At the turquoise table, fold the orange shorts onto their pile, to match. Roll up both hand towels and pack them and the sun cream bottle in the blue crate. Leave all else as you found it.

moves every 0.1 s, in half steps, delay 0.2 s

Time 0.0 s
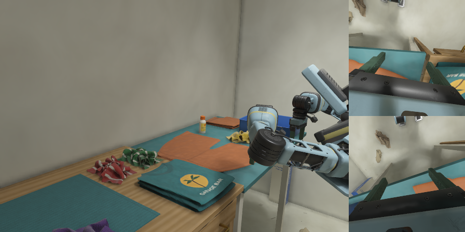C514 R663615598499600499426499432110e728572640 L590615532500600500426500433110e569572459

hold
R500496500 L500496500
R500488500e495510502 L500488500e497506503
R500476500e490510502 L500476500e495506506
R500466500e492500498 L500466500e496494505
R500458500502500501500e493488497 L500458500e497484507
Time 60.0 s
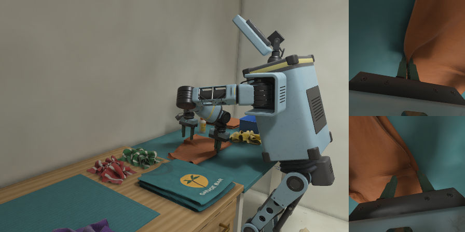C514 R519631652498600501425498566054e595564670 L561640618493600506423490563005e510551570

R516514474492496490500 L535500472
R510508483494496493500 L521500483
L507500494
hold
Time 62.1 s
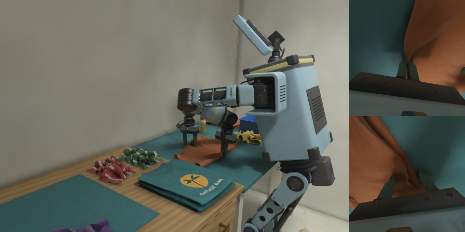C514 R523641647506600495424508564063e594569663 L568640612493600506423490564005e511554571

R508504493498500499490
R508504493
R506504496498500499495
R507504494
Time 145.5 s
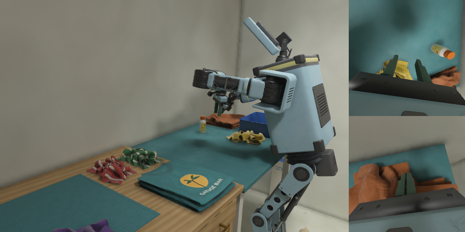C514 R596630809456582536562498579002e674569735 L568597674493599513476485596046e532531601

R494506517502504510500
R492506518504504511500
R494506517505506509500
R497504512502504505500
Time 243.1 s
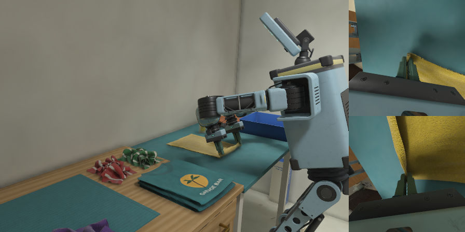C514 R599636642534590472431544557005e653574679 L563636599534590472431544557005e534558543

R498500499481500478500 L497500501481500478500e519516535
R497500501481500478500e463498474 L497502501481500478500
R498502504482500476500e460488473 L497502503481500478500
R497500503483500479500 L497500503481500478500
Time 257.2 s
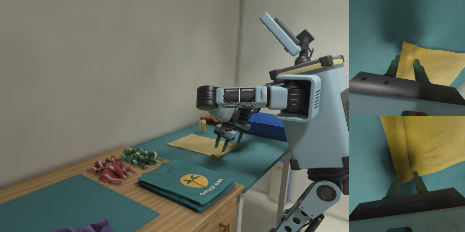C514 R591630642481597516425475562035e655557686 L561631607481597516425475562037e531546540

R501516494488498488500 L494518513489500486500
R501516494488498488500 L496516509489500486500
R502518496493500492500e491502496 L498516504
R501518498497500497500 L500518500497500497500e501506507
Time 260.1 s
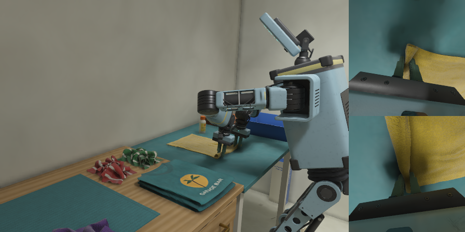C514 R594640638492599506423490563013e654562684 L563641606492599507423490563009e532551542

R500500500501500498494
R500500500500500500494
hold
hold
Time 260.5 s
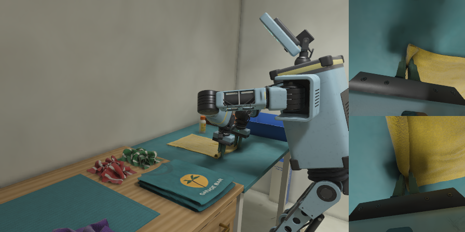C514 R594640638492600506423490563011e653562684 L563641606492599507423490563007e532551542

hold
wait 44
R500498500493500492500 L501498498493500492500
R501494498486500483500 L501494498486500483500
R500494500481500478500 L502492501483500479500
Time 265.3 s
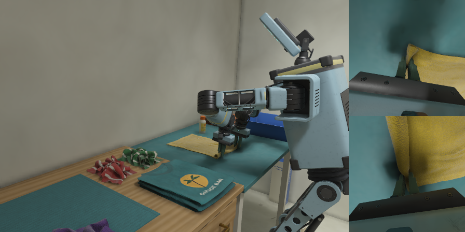C514 R594640638492599506423490563011e654562684 L563641606492599507423490563007e532551542

R500494500481500478500 L503494499481500478500
R500494500483500479500 L503494499481500478500
R499494497482500481500 L500494500483500479500
R500496500482500481500 L500496500483500479500
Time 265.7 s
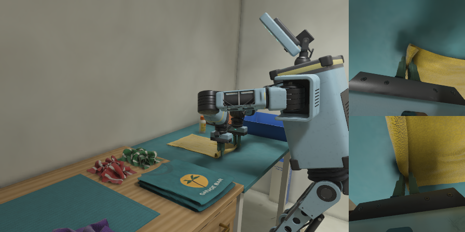C514 R594639638508599493423511563011e651562683 L564640606508599493423511563007e533552544

R499496502483500479500 L502496501483500479500
R497496501481498478500 L500496500483500479500e511510520
R497496501481500478500 L498496499481500478500
R499496502481500478500 L500498500481500478500
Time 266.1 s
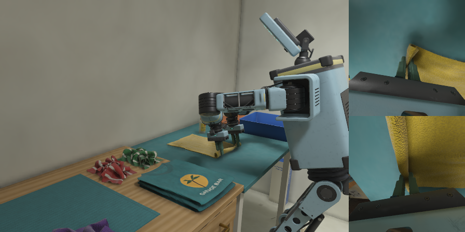C514 R594638639521596482426528561011e649563681 L564639606522596482426528561007e534554547

R499498502481500478500 L501498503481500478500
R497498501481500478500 L497498503481500478500
R497498503481500478500 L497498501481500478500
R497498503482500476500 L497498501481500478500
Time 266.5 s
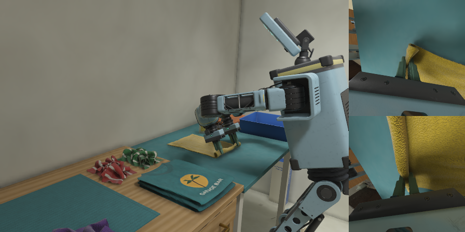C514 R593637639536588469432548556011e644566677 L564638606537588470432547556007e537558552

R497498503484500477500 L497498503481500478500
R495498502483498479500 L496498505481500478500
R494498504481498478500 L498500504481500478500
R496498505482500481500 L497500503485500480500
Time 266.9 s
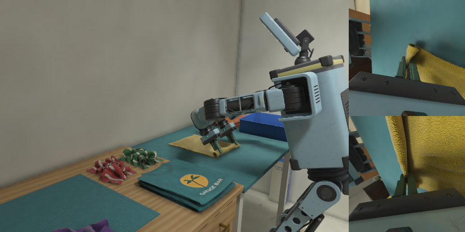C514 R592637639550576458442565548007e637569670 L563638606550576458441565548007e543564559

R496500505486500483500 L494500504486500483500
R497500503489500486500 L497500503489500486500
R498500499
L498500499498500499500
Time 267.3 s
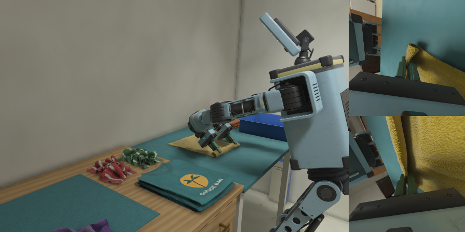C514 R591637640562560449453580537006e626573653 L562637607562560449454580538007e557571572

hold
hold
hold
hold
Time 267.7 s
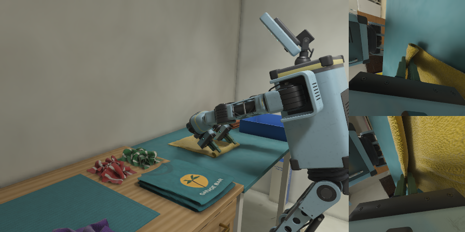C514 R591636640563558448455581536006e625573652 L562637607563558449455581537007e559572573

hold
R499500502
hold
hold
R507502494 L507502494
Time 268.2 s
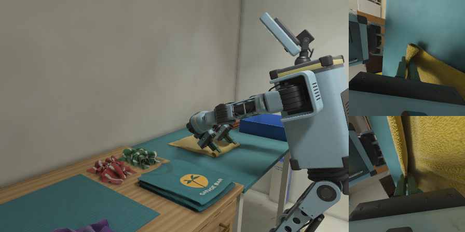C514 R591637641562558448454581537006e625573652 L562637607563558449455581537007e559572573

R515502487 L515502487
R514500489 L516500485
R510498493500500500505 L510498492500500500504
R503498499
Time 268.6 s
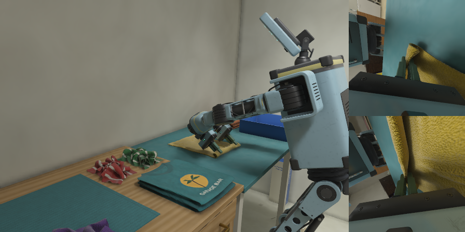C514 R593637639563558448454581537006e628573656 L564638606563558448455581537007e555571570

R497496503500502500510 L498496504502500501511
R493492506502500501500 L493492506
R490490507503500503503 L490490507503500503503
R487488509506500507500 L489488510506500507500
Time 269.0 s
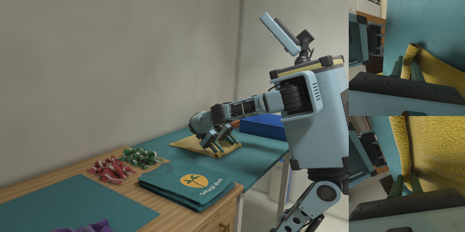C514 R593636639562559448454581537022e629573658 L564637606562559449454581538023e552570568

R484486515508500510503 L483486512508500510503e482472496
R484484515511500514500 L483484514509500513500
R485486513513500515500 L486486511511500514500
R490490508514500517500 L492490507516500518500
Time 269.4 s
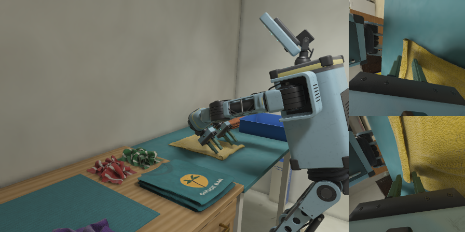C514 R590633641559565451450576541028e630570660 L561634608559565452450576541028e550567567

R494494504517500521504 L494494504519500522504
R498496504520500523500 L495496502520500524500
R498498504520500524500 L497496503520500524500
R496498505520500524500 L497496503520500524500
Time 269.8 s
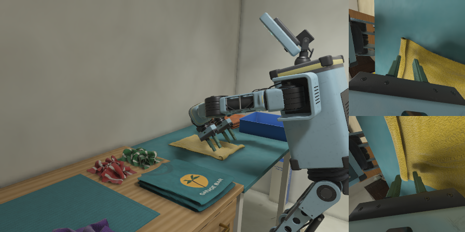C514 R588631643548578460440563549032e634566668 L559632609548578460440563550032e543560561

R497498503520502524504 L497498503520500524504e477468469
R497496503520502523500 L497496501520500524500
R499498502520500523500e523474526 L499496502520500523500
R500498500520500524500 L500498500520498523500
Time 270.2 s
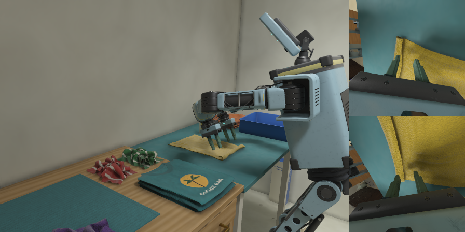C514 R587630644531591474429540558036e643561678 L559631610530592474429540558036e536552552

R502496501520500524504 L499498497520500524504
R503496499520500524500 L502496496520500524500
R503498497520500523500 L505496498520500524500e490472482
R506498496520500523500 L507498494518500524500
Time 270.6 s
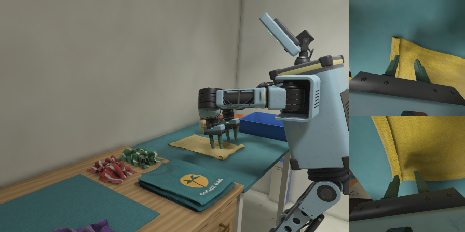C514 R587630644516598486424521562040e647557682 L559631610516598487425520562040e534549547

R507496494520500524504 L508498493518500524504
R510498492520500524500 L509498491520500523500
R514498489520500523500 L511498490520500523500
R515498487520500523500 L515498487520500524500
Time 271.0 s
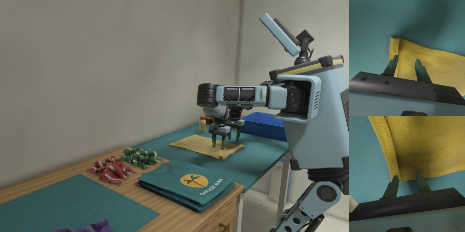C514 R589629642496600503423495564044e652554685 L560630609496600503423495564044e531543543

R515498487519500522500 L517496488518500524500
R510498492511500514500 L510498492511500514500e502494501
R503500497504500506503 L503500497505500504500
hold
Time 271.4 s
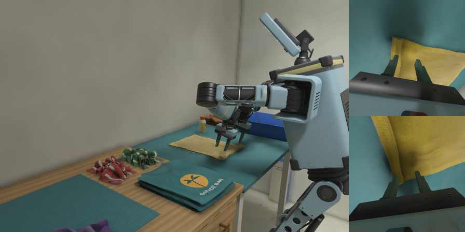C514 R592629640482597514425477562044e653554686 L563630606482597515425476562044e531542542

hold
hold
hold
hold
R502510481488498501500 L519510502503502488500
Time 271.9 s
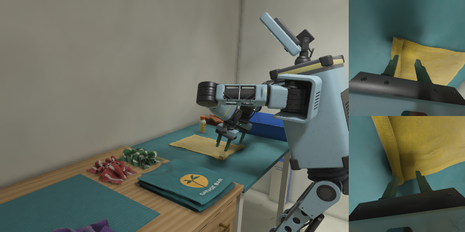C514 R592629640480597515425475562047e654554686 L563630606481597516425475562044e531542542

R503522464475496502500 L538520504507504475500
R504526462471496502500 L540524505510504469500
R500522471472496503500 L529522504509504471500
R501522483481496502500 L516522503507502481500
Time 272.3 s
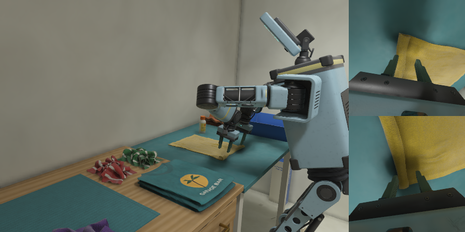C514 R593632635480598504424482563047e656556686 L569632607493598519424482562044e531544540

R502522495492498498500 L506520501502502492500
R500522500 L503520499
R498520499498500499500 L500520500
R501520498498500499500 L500520500498500499500
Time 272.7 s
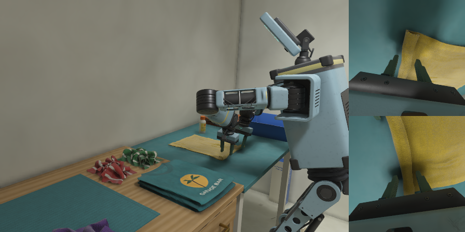C514 R593636632479598492423489563047e659560687 L572637607504597522423489563044e530549536

R502516501 L500518500
R500510500
R500504500 L498504499
hold
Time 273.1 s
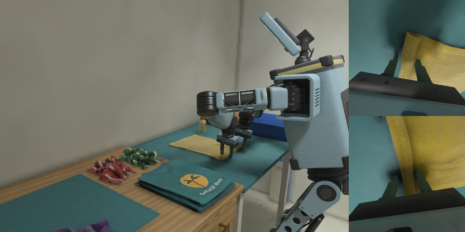C514 R593640632480598492423490563047e659563686 L572641607505598521423490563044e531552537

hold
R497502501498500499493 L499500502500500500496
R497502501498500499487 L498500504500500500489
R497500503 L497498503
R497500503502500501493 L497498503500500500493
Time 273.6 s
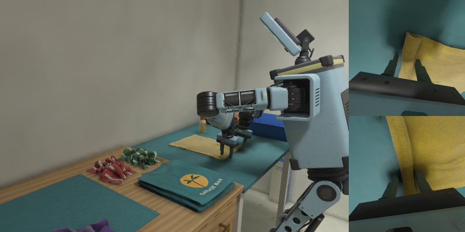C514 R593640632480598491423490563042e659563686 L571641607505598521423490563040e531552537

hold
R499500502500500500494 L499500502500500500494
R498498504 L497500501
R497500503500500500493 L497500503501500498494
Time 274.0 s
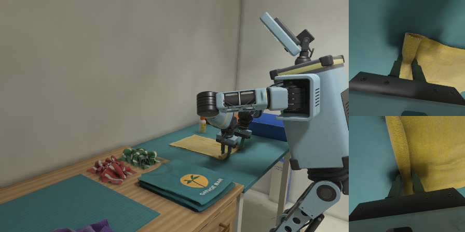C514 R592640632480598492423490563027e659563686 L571641608505598521423490563026e531552537

R497500503 L497498503
hold
L499500502
R500500500500500500493 L499500502499500502493
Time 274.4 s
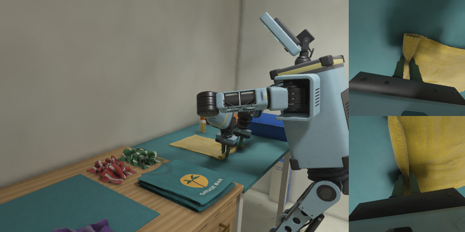C514 R592640633480598491423490563015e659563686 L570641608506597522423490563015e531552537

R500500500500500500493 L500500500500500500493
L500500500500500500495
L500500500500500500495
L500500500
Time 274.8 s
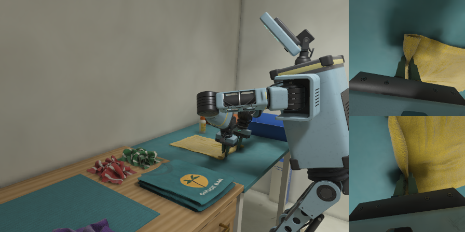C514 R592640633480598491423490563009e659563686 L570641608505598522423490563009e531552537

hold
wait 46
R500498500493502492500 L500498500493500492500
R500494500486502483500 L501494498486500483500e499488511
R500492500481500478500e486490498 L500492500483500479500
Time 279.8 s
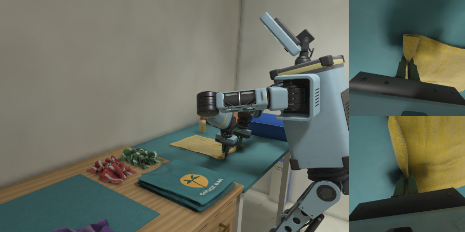C514 R592640633481598491423491563009e659563686 L570641608506598521423491563007e531552537

R501492498481500478500 L500494500481500478500
R501492498483500479500 L500492500483500479500
R501496498483500479500 L501496498483500479500
R500496500481500478500 L501496498483500479500
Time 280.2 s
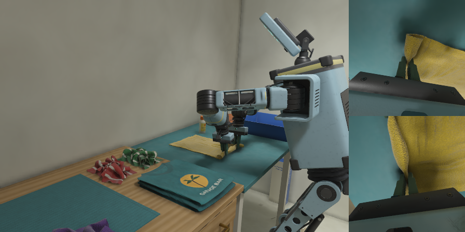C514 R592638633496598479424510564009e656561686 L570639608520597509423510563007e531550539

R500496500481500480500 L500496500481500478500
R501496498482500481500 L500498500483500479500
R500496500483500479500 L500498500483500479500
R500498500483500479500 L499498502482500481500
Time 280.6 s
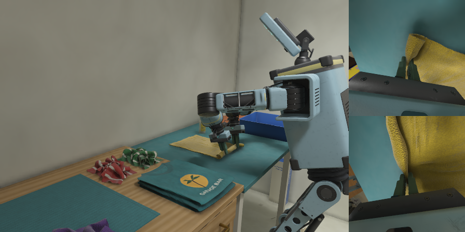C514 R592638633510593466427530561008e653563684 L570638608536593496426530560007e532553541

R500498500483500479500 L499498502483500479500
R499496502483500479500 L499496502483500479500
R497496501481500478500 L500496500483500479500
R497498501482500481500 L497496501483500479500e517516530
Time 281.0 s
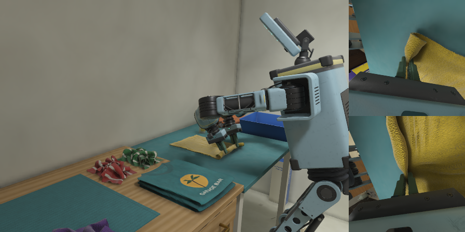C514 R592637633526585454434551555008e648566679 L570638608551584484433551554007e535559546

R499498502482500481500 L497498501483500479500
R499498502483500479500 L497498503482500481500
R497500501484500477500 L497500503482500481500
R497498503483500479500 L497500503483502479500
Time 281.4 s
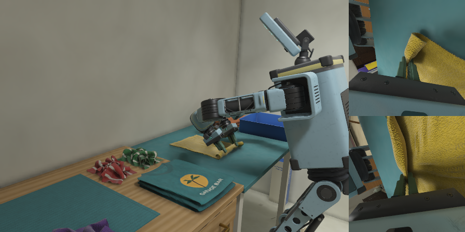C514 R591636633536575444441565548008e644569675 L570637608562574475441565548006e538562551

R497498503483500479500 L497500503483502479500
R497500503483500479500 L497502503482500481500
R497500503484500482500 L497502503484500482500
R497500501490500489500 L497500501490500489500
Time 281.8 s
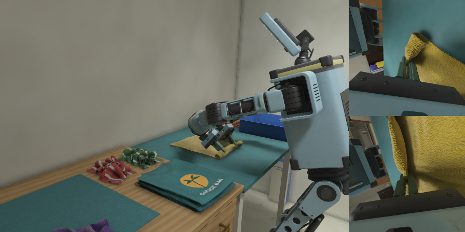C514 R591636634547560436453579539008e637573667 L569637609572560466453579539006e545568559

R500500500
L500498500500500500500
L500500500
R499502502
